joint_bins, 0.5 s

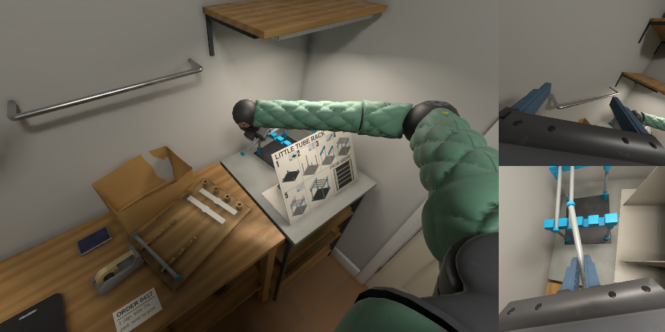R joints 69 51 -84 105 43 -93 114, 812 -348 228, 34 -42 -84, -84 -54 -7, 11. L joints 58 92 -43 143 34 -32 -109, 620 332 679, 91 -40 -7, -39 -92 6, 110. Torso joints 849. Base. Head -22 45. Camera 137 -28 811, 65 -26 -71, -37 -93 0

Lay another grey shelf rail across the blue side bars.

126 138 133 93 132 145 121 0 128 129 128 128 127 129 129 255 129 128 128 128 128 128
